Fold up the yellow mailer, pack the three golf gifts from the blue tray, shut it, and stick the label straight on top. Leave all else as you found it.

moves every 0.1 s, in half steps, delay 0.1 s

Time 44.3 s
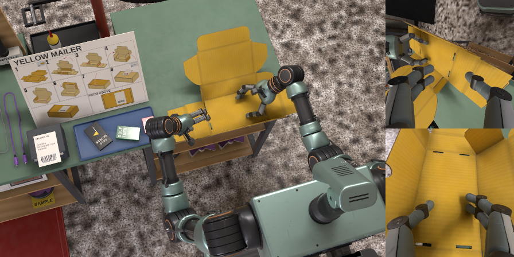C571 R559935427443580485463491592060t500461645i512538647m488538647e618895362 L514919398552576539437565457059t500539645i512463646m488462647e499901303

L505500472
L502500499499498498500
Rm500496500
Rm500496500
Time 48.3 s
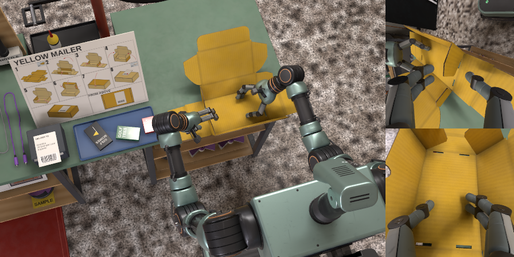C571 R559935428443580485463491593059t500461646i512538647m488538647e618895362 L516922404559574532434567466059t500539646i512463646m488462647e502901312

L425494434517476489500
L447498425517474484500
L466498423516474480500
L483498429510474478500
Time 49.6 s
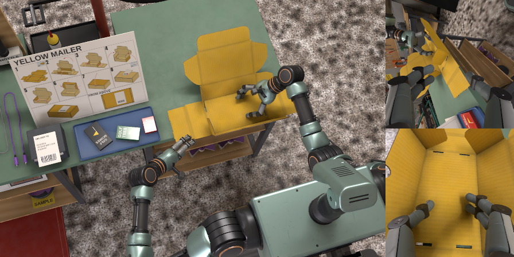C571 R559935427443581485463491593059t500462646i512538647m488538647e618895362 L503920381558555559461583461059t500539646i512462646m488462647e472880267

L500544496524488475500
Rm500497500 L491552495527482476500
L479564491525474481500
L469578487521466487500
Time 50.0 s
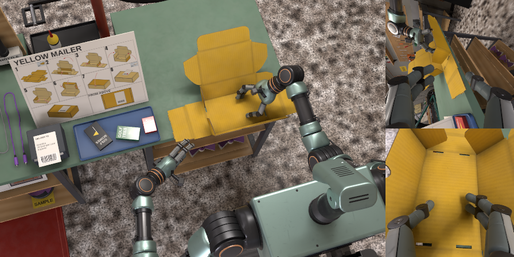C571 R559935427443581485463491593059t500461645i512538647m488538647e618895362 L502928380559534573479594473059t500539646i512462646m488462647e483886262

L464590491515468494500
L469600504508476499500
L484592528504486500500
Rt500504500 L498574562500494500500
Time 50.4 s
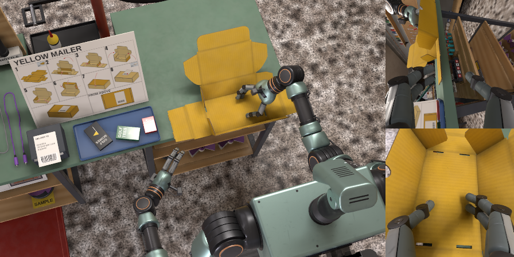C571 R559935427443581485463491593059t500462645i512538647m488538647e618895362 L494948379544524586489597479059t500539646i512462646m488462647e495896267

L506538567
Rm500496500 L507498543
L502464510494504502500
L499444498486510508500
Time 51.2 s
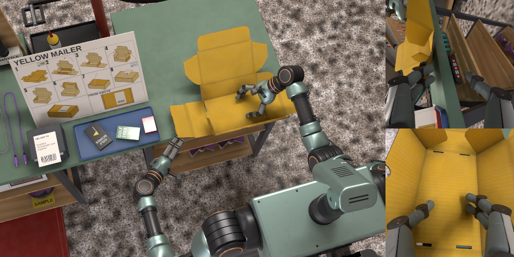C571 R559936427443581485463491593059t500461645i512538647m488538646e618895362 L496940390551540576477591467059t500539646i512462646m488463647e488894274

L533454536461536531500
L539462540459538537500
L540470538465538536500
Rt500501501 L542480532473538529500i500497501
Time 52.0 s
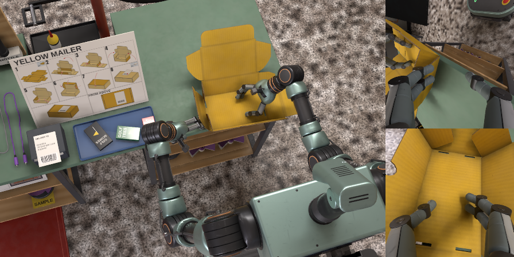C571 R558935428443581485463491593055t500465645i512538647m488537647e618895362 L510930401551582526426557464059t500539646i512463647m488462647e503901313

Rt500496501 L536494513495506504500i500498500
Rt500496501m500499500 L532494510
Rt500495501 L530496509
Rm500501500 L522498506500500500500
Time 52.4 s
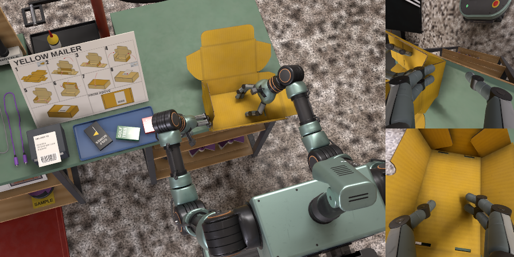C571 R558935428442580485464491593055t500464645i512538647m488536647e618895362 L516929403549585521422553466058t500539646i512465646m488462647e509901317

Rt500494501 L517500504i500494500
Rt500493501 L510500502i500492501
L500500500i500491501
Rt500492501 L485502495i500490501
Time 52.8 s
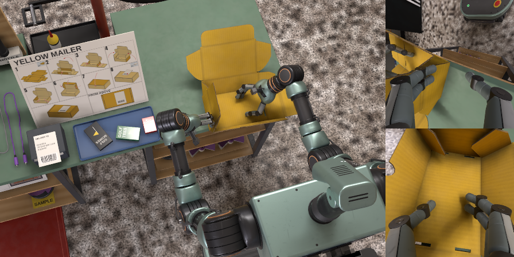C571 R558935428443580485463491593056t500464645i512538647m488536646e618895362 L518929403549585521422553466057t500539646i512467646m488462647e510901318

Rt500492501m500502501 L472504490501498497500i500490500
Rt500491501 L463506485503492492500i500492500
Rm500503501 L457506479507480486500
Rt500491501 L452502473511462480500i500497500
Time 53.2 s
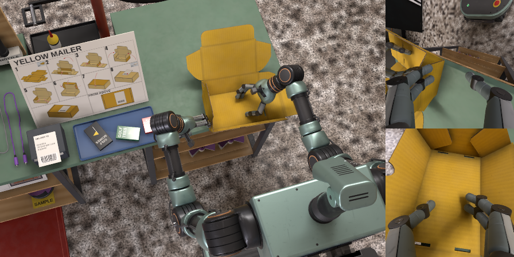C571 R558935428442580485464491593056t500463645i512538647m488535646e618895362 L511930401551582525426557464062t500539646i512458647m488462647e501901311

Rt500491501m500504501 L459500474512460482500i500499500
Rt500490501 L479498485508476488500i500503500
Rm500505500 L495498498i500505500
Rt500489501 Li500505500
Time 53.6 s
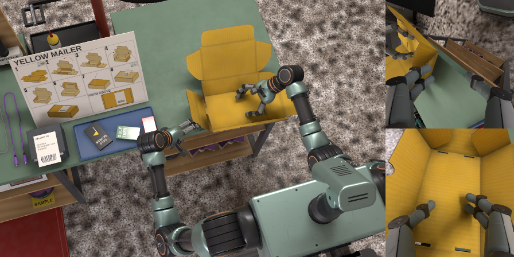C571 R558935428443581486464491593056t500464645i512538647m488536647e618895362 L504930397552575541441566454062t500539646i512458647m488462647e493899298

hold
Rt500489502m500504501 L487484501500502500500t500502500i500499500m500498500
Rt500489502 L459450500501506497500i500499500
Rt500488502m500502501 L441420509503512492500
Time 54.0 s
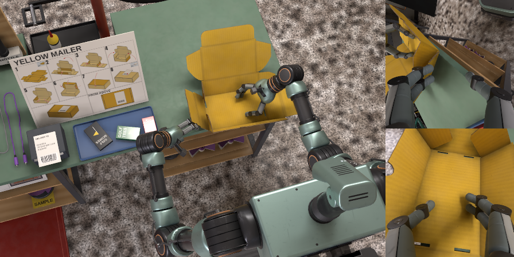C571 R558935428442580485463491593058t500463645i512538647m488539647e618895362 L502928398553575541441567454061t500540646i512461647m488462647e488897298

L444406532505518485500
Rt500487501 L462408549500514478500
Rm500499500 L487422553487502473500
L509440548473488472500
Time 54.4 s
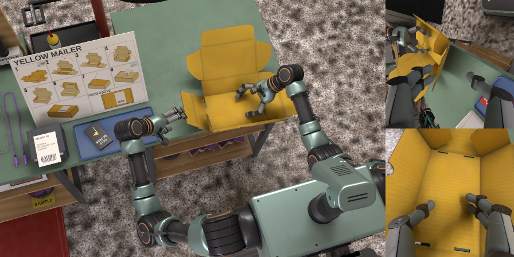C571 R558935429443581485463491593059t500462646i512538647m488539647e618895362 L492909405565567536446574460063t500541646i512461647m488461647e479889313

Rt500488501 L524462538463480474500
Rt500488501m500499499 L533482527461476479500
L538492523458474483500
L540496522457472485500
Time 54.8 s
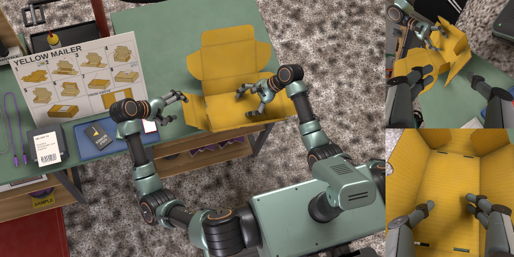C571 R558935429443580485463491593059t500462645i512538647m488539647e618895362 L498902412572563529466568435063t500541646i512461647m488461647e484887325

Rt500487501 L542500522458474487500
L543502521459474489500
L548504521458472492500
L554510521456472494500
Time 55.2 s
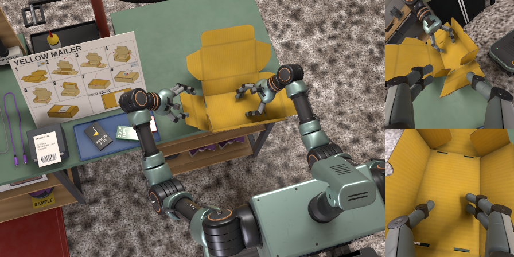C571 R558935429443580485463491593059t500462645i512538647m488538646e618895362 L506902416573565523486546412063t500541646i512461647m488461647e492888333

L562516524455472497500
L572526526460474502500
L583542528467478509500
L589560526476484516500
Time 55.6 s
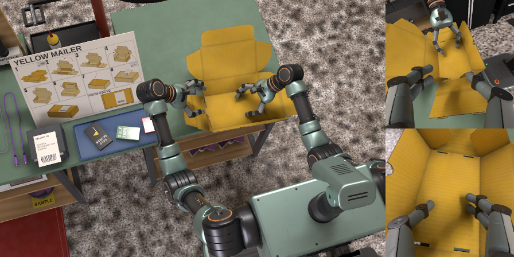C571 R558935429443580485463491593059t500462645i512538647m488538646e618895362 L520907421569570516505517402063t500541646i512461647m488461647e506889340

L588574524487494521500
Rt500486501 L579588517495500519500
L558598508499500513500
L536594502500500506500
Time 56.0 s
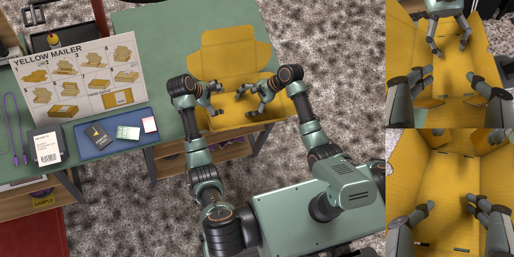C571 R558935429442580485464491593059t500462645i512538647m488538646e618895362 L537924426559580512508509401063t500541646i512461647m488461647e522890342

L515564500
L503536501
L500522500
Rt500486500 L499522498
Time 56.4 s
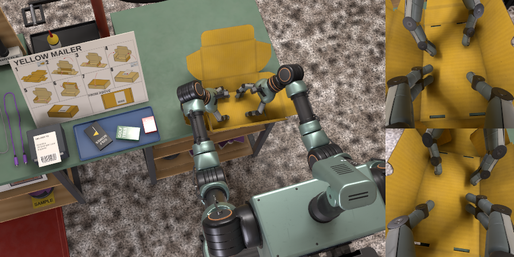C571 R558935428442580485464491593059t500462645i512538647m488538646e618895362 L540935426558580512507510401064t500542645i512461647m488461647e523890342

L499524498
hold
Lt500499501
Rt500486501 L498522496
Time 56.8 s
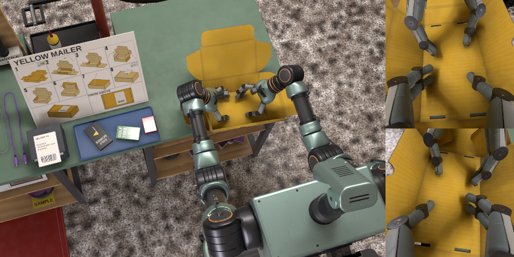C571 R558936428442580485464491593059t500462645i512538647m488538646e618895362 L540935426559580511507509401064t500542645i512461647m488461646e523890343

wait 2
R504472494 Lt500498502
R505426496t500487501 Lm500499501
R510392504507496501500t500501500
R525400507510492502500t500509500
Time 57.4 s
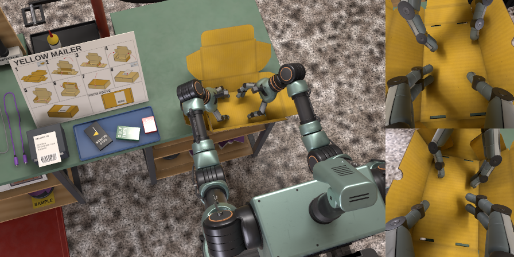C571 R559926428443581486463491593071t500450646i512538647m488538646e617894363 L540935426559580511507508401064t500542646i512461647m488461647e523890343

R533434517519480505500t500510500 Lt500498501m500498500
R532472524528470505500 Lt500498501
R529490527533464506500
R529496527535464505500
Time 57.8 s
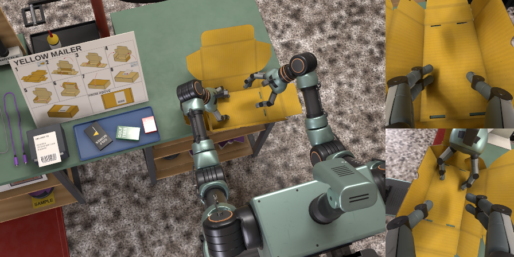C571 R565914431443581490450475583061t500460646i512538647m488538646e621894366 L540935426559580511507508401063t500541646i512461647m488460647e522890343

R528498525535464505500 Lt500498500
R525498524534464503500
R525498524536464502500
R526500526536464502500
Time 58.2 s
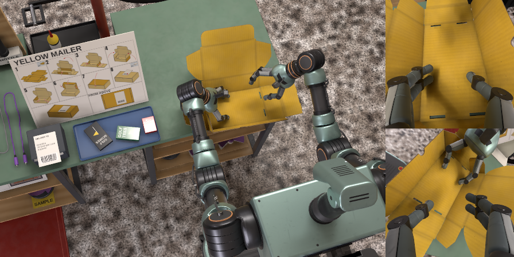C571 R571913436442581495432455558060t500460646i512538647m488538646e626894369 L540935426559580511507508401063t500541645i512461647m488460646e523890343

R526500526535464501500 Lt500497501
R525500524535464501500
R525498524535466501500
R525498524537464500500 Lm500499501
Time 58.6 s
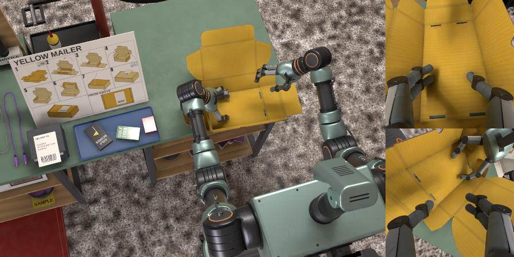C571 R577913442442581501421444525060t500460646i512538647m488538646e632894370 L540935426559580511507508401063t500541646i512461647m488460646e523890343

R525496524536464498500
R525496524535464496500
R527496523535464496500
R524496522533468497500
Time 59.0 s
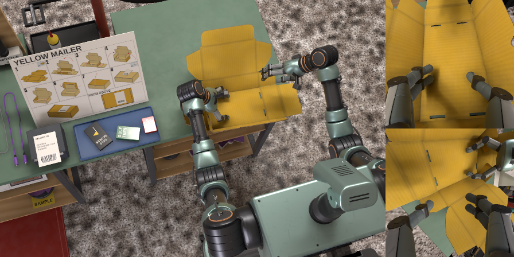C571 R582912447443582507418443488060t500460646i512538647m488538646e636893371 L540935426558580511507508401063t500541646i512461647m488460647e523890343

R515498515521480498500
R504500505
Lt500497500
R500500500500500500500
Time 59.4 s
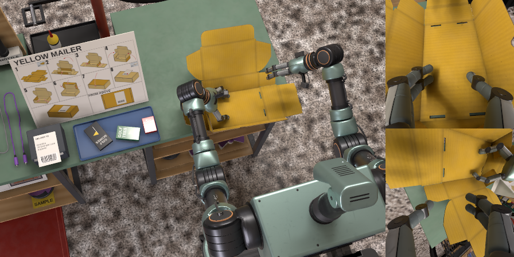C571 R585912449442581510420447471060t500460646i512538647m488538646e638893372 L540935426558580511507508401063t500541646i512461647m488460647e523890343

R500506504
R498542527497498499500
R497578545495498498500 Lt500496501
R493592540 Lm500499500
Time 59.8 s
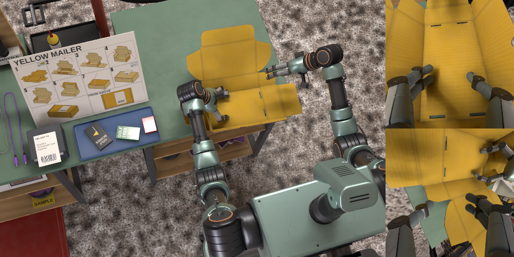C571 R585917452443581509420447471060t500460646i512538647m488538646e637891374 L540935426558580512508509401063t500541645i512461647m488460647e523890342

R490582524
R476550504 Lm500498500
R464512491500500500500
R466492482496500502500
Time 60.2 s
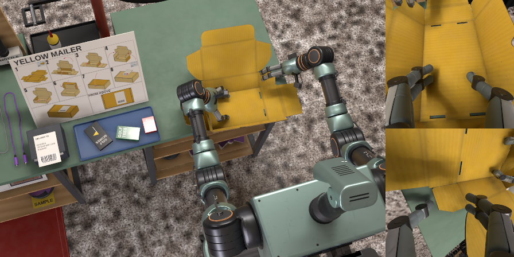C571 R582931456443582507420447471060t500460646i512538647m488538646e633890375 L540935426558580511507508401063t500541646i512461647m488460647e523890343

R477484477493500505500
R490476472489498509500t500502499
R496472469483498511500
R491470467480498510500
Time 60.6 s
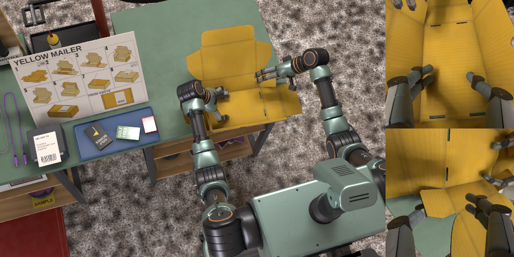C571 R578927450439579502423441474060t500461645i512538647m488538646e633892373 L540935426559580511507508401063t500541646i512461647m488460646e523890343

R482472466481498506500t500501500
R466478466486498502500
R455486469491500499500t500502500
R447496477496500500500
